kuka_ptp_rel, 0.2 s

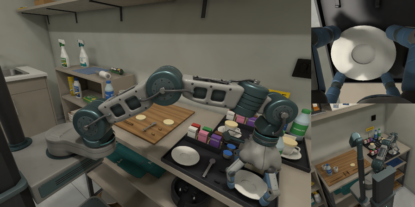R joints 74 -9 51 53 0 76 -20, 321 -625 898, 0 0 -100, 70 -71 0, 104, tips 0 -60 157, 61 0 158, 0 63 158, -62 0 158. Torso joints 548. Base. Camera -165 -596 1319, 75 54 -39, 59 -80 3

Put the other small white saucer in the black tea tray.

PTP_REL {A1 0.05, A2 -0.04, A3 0.24, A4 0.71, A5 -0.01, A6 -0.96, A7 0.01}
GRIP(89.8)
